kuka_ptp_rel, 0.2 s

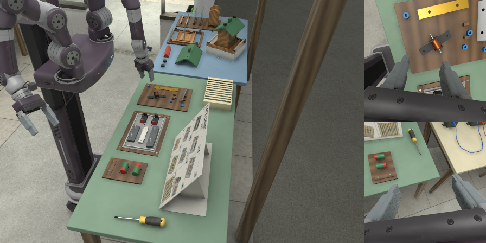R joints 118 8 31 129 81 50 -10, 93 -484 312, 66 -38 -65, -20 -92 33, 94. L joints -16 1 68 103 -74 12 -22, 308 163 154, 11 17 -98, 93 -36 4, 56. Torso joints 882. Base. Camera 701 -1195 1074, -10 74 -66, 98 17 5

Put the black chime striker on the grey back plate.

R: PTP_REL {A1 -0.07, A2 0.67, A3 -1.75, A4 1.06, A5 0.05, A6 -0.03, A7 0.03}
L: PTP_REL {A1 -0.89, A2 -8.12, A3 13.95, A4 -7.04, A5 -18.73, A6 2.24, A7 0.84}
SET_torso({t1 -2.2})
